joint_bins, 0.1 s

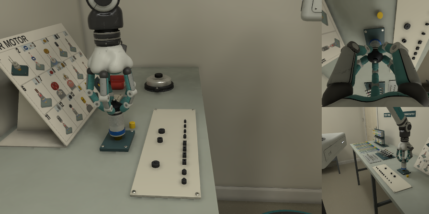R joints -38 57 81 0 41 -105, 547 379 955, -1 0 -100, -79 62 1, 33, tips 0 -24 146, 23 -8 146, 14 20 146, -15 20 145, -23 -8 146. Torso joints 861. Camera 161 888 1212, 42 -82 -39, -90 -44 -3

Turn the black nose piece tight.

128 128 128 128 128 166 29 128 128 128 128 128 128 128 128 128 128 128 128 128 128 128 128
